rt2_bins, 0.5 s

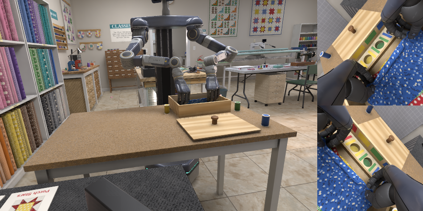R 486 -7 56, -23 -6 -97, 94 25 -24, 0, tips 16 43 122, 21 57 124, 4 58 124, -13 56 122, -28 57 110. L 476 161 57, -23 6 -97, -94 25 24, 0, tips 15 -43 122, 21 -56 124, 4 -57 125, -13 -54 122, -28 -56 109. Base. Camera 1547 -316 360, -95 14 -28, 16 99 -5

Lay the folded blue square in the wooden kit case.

0 137 129 133 128 128 128 190 128 114 131 128 137 130 128 134 129 128 137 128 128 137 128 136 128 132 128 128 128 190 128 143 131 128 118 129 128 121 129 128 118 128 128 117 128 128 128 128
